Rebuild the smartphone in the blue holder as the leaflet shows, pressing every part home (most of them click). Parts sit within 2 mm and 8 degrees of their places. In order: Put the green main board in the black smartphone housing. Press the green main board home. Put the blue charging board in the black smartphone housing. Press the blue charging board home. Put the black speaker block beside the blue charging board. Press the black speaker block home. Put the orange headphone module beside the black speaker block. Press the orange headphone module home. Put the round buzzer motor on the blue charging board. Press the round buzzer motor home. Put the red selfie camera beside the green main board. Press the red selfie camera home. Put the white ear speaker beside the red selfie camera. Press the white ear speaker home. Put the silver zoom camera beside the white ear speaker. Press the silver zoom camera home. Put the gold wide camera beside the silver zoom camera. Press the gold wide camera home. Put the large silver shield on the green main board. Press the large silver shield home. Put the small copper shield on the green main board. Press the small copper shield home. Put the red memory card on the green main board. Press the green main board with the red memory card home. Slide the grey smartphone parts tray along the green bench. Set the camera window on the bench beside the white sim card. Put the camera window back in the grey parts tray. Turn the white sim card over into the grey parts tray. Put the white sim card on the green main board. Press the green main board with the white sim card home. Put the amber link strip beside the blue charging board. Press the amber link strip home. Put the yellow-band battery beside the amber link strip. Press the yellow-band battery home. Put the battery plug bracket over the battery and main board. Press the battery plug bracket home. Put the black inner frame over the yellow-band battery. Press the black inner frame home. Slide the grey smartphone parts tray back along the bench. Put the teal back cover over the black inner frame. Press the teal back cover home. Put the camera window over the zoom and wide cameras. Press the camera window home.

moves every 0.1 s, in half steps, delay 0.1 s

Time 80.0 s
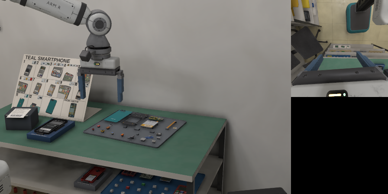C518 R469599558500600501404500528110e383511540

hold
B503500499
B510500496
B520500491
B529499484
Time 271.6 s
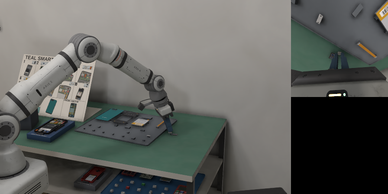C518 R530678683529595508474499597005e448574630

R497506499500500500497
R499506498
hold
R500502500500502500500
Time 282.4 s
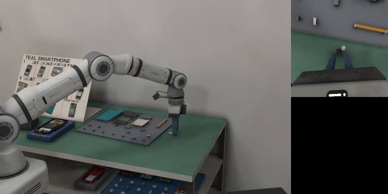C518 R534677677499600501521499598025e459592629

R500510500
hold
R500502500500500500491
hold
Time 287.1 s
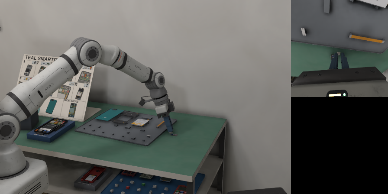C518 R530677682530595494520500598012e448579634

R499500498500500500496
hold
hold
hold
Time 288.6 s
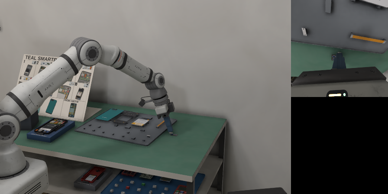C518 R530678682530595494520500598000e448579634

hold
R500502500
R500506500
R499508498
R497506499
hold
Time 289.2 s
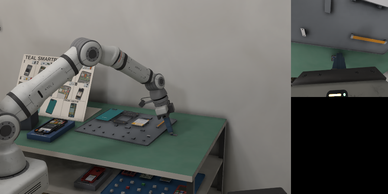C518 R530679682530595494520500598000e448579634

R500502500500502500500
R500502500500514500500
R499502498500526500500
R499502498500532500500
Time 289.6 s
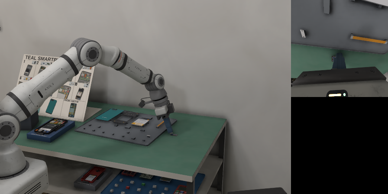C518 R530679682530595492527500596000e448580635

R499502498500532500500
R499502498500532500500
R499502498500532500500
R501502497500532500500
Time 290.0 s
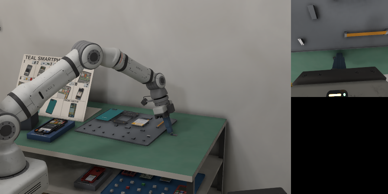C518 R530679681527595486547500588000e449583637

R501502497500532500500
R499502498500532500500
R499502498500532500500
R498502497500532500500
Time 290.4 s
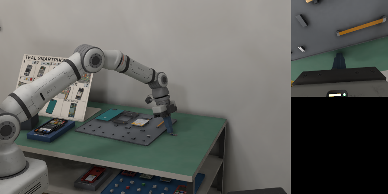C518 R530679681522595479569500573000e451588639

R498500497500530500500
R499500498500520500500
hold
R500498500
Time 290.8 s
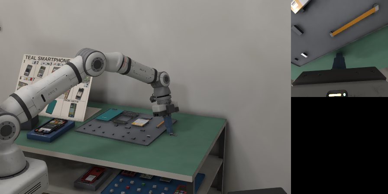C518 R529679680518595476580500560000e451590639

R500494500
R500490500
R500488500
R500490500
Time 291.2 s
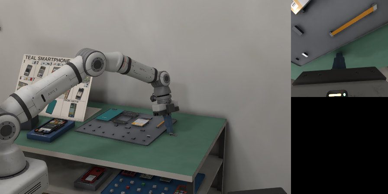C518 R529678680518595476580500559000e451590639

hold
hold
hold
R500486500
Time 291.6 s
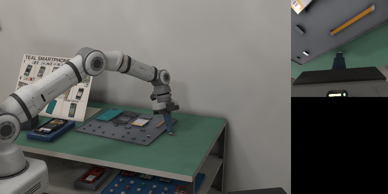C518 R529677680518595476580500559000e451589639

R502472499500502500520
R503472493504514502500
R505482490508528505500
R505492490508530505500
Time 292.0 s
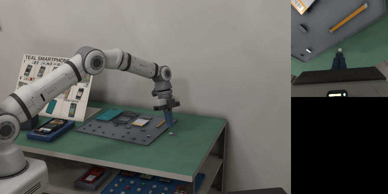C518 R530672679514596477586500551009e452589638

R505500492507526503500
R502508496
R501510497500504500500
R499508498
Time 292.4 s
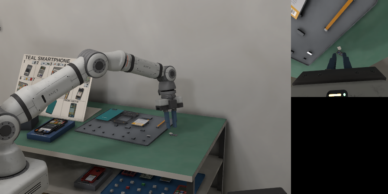C518 R531673678510597478592500540020e454590637

hold
R500500500
hold
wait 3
R499502503500488500488
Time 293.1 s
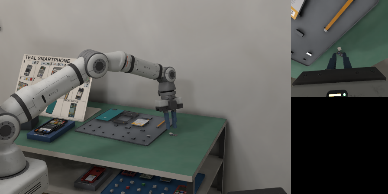C518 R531674678510597478592500540020e454591637

R500504504500474500500
R500504507498456497500
R499506510497442495500
R497506511495440496500
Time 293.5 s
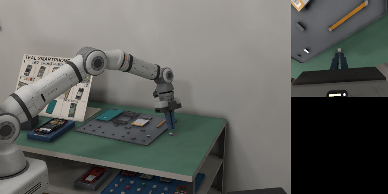C518 R530675680518596481575499566006e451586637

R499506510495448496500
R499510505496464498500
R499512503498480497500
R501514502
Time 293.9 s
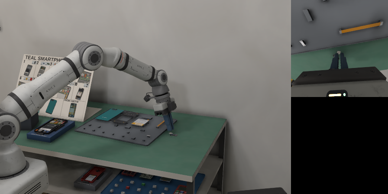C518 R530677681525595484554500584006e449584637

R498512501
R500508500
R500506500
hold
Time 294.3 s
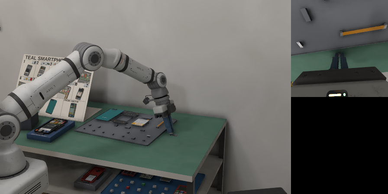C518 R530679681526595484553499585006e450584637

hold
hold
hold
hold
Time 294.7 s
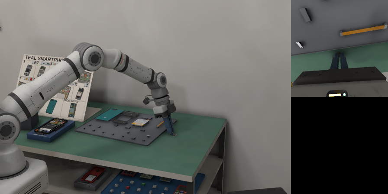C518 R530679681526595484553499585006e449584637

hold
hold
R500502500500488500500
R499502503500474500500
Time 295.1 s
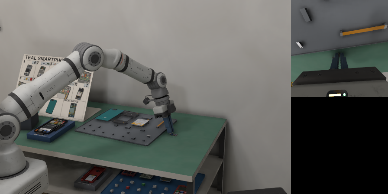C518 R530679681527595485550499587006e449584637

R499502503500468500500
R499502503498468501500
R498502501498470501500
R500500500501472502500
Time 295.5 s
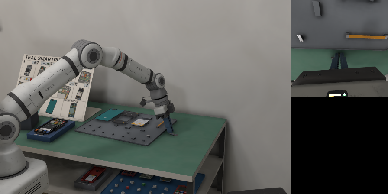C518 R530679682529595490531500595006e449581636

R500500500501482502500
R500502500500494500500
hold
hold
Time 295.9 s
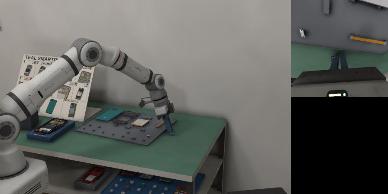C518 R530679682530595494521500598006e448580635

hold
R500498500
R502494499
R502488499
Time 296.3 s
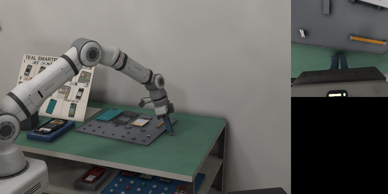C518 R530679682530595494521500598006e448580635

R502482496502502503519
R505480490507506515500
R511484479509512527500
R513488471509516534500
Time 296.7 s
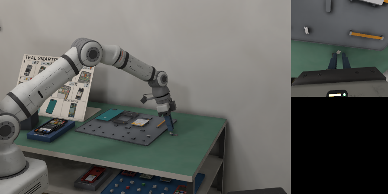C518 R531675680523597496524498597020e449579633

R511490472509516534500
R509494480506512525500
R504500488502508515500
R501502495501504506500
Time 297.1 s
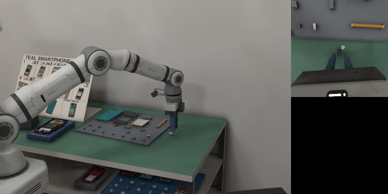C518 R533674676501600500534499594025e457586629

hold
hold
hold
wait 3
R501510502
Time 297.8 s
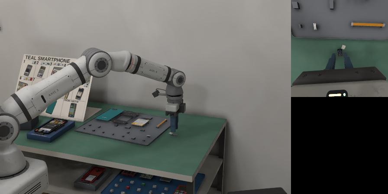C518 R533674675500600501535499594025e458588628

R504520502
R504526502
R502524499
R500516500
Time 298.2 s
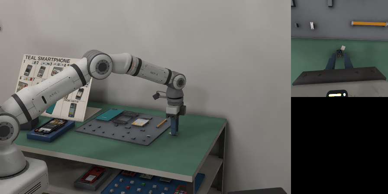C518 R534678676500600500535500594025e459591629

R500510500
hold
hold
R500502500500500500491
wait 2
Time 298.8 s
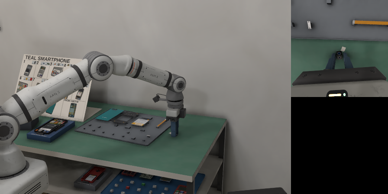C518 R534680676500600501535499594025e459591629

hold
hold
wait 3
R500492500
R500480500
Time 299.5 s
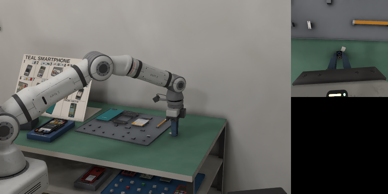C518 R534680675500600501535500594017e459591629

R498466501
R491462501
R461468509500504500500
R428478520499508503500
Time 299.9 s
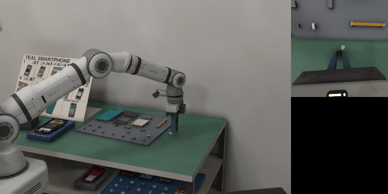C518 R533674676500600501535499594017e458588629

R404486528500510500500
R397496530500510500500
R398500529500510500500
R408504526498510501500
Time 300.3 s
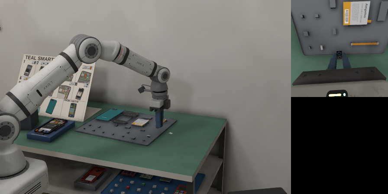C518 R515671681500600501541499591017e447574630

R435510516
R464516510501504502500
R486518504
R494516501
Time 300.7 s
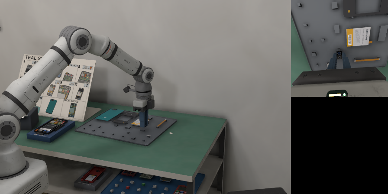C518 R500674685500600500546500589017e440568633

hold
hold
hold
hold
hold
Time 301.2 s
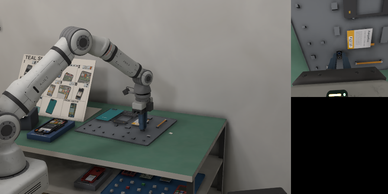C518 R499675685499600501546500589017e440568633

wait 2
R500504500
R500508500
R500508500
R500506500
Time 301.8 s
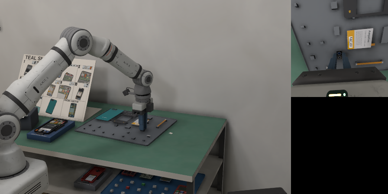C518 R500677686499600501546500589017e440569633

hold
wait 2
R499500498500500500505
hold
hold
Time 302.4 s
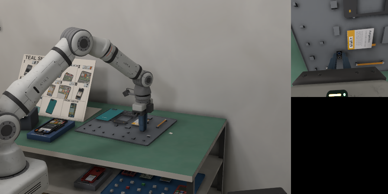C518 R499677685499600501546500589021e440569633

hold
R500498500
R500494500
R500492500
hold
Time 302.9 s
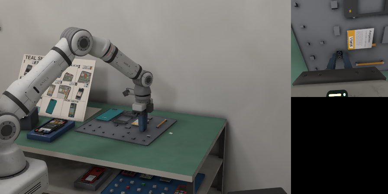C518 R499677685499600500546500589022e440569633

hold
hold
R500488500
R500476500
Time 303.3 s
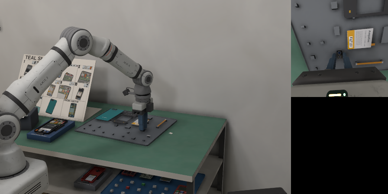C518 R499675685499600500546500589022e440568633

R512472500500502500500
R528478499500506500478
R556488499500514500500
R581494498500522500500
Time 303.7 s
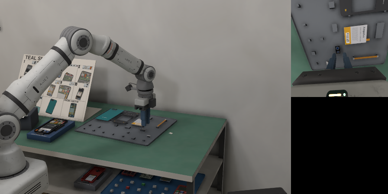C518 R506671685500600501551500586014e442570632

R596498496500526500500
R597502495500526500500
R588504495500524500500
R573506498499520498500
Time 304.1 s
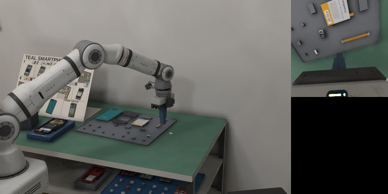C518 R524671684499600500565500576000e451581633

R548512499501512497500
R527516498502506499500
R513516499500504500500
R505514501
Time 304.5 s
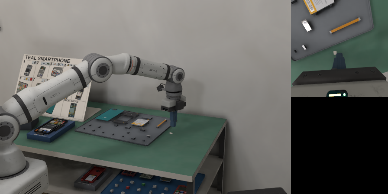C518 R533673684499600501571500570000e458594633

R498510501
hold
R500498500
hold
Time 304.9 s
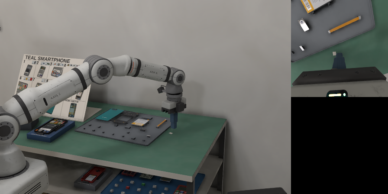C518 R533675684499600500571500570000e458596633

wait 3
R500510500
R500520500
R500522500
R500516500
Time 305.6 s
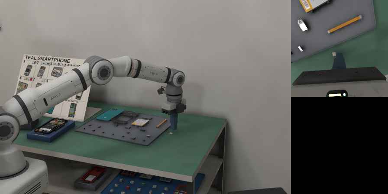C518 R533678684499600500571500570000e459597634

R500512500
R500510500
hold
R499502498
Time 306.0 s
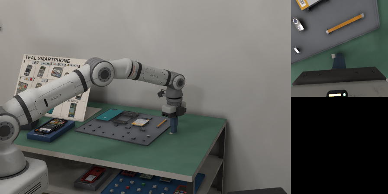C518 R533680684499600500571500570000e459598634

R498502497
R494502494
R493502492
R493502492500496500500
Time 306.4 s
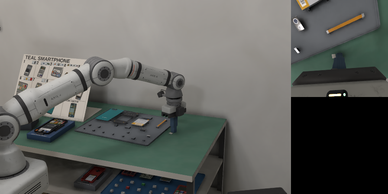C518 R533680684500600501571500570000e459596633

R491502494500484500500
R489502493500472500500
R488502491500466500500
R488502491500466500500
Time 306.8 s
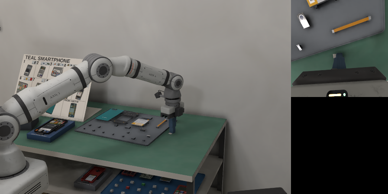C518 R531680683500600501563500578000e458593633

R488502491500466500500
R490502492498466501500
R494502494498478501500
hold
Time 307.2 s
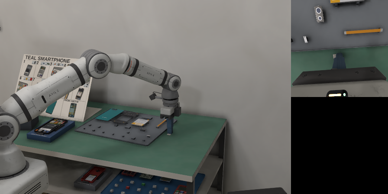C518 R529680681500600500539500592000e456590632

hold
hold
hold
R495502496500486500500
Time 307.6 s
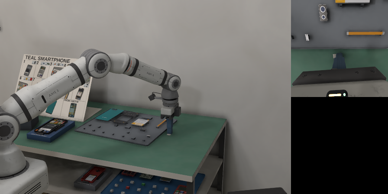C518 R529680681500600500538500592000e456589632

R492502491500472500500
R490502487500466500500
R493502488500464500500
R494502487500464500500
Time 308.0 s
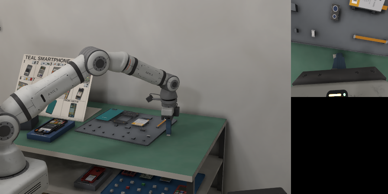C518 R527680679500600501516499599000e455586631

R494502487500466500500
R496502486498466501500
R496502486498466501500
R498502485500466500500
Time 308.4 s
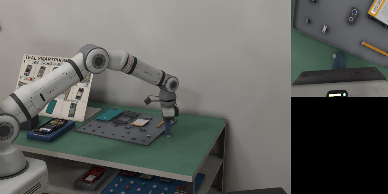C518 R526680677500600500493500600000e455585630

R498502485500464500500
R500502484500464500500
R501502486500466500500
R501502486500466500500
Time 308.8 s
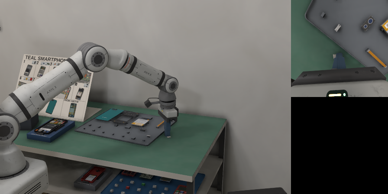C518 R526680674500600501467499594000e455582628

R501502486500466500500
R503502486499466498500
R506502487499466498500
R504502488498466501500
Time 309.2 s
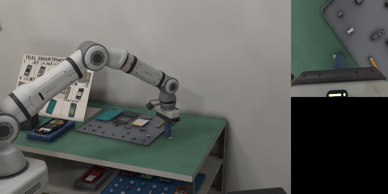C518 R526680671500600501444499583000e455581627

R506502487498464501500
R508502486500464500500
R508502486500466500500
R508502486500466500500
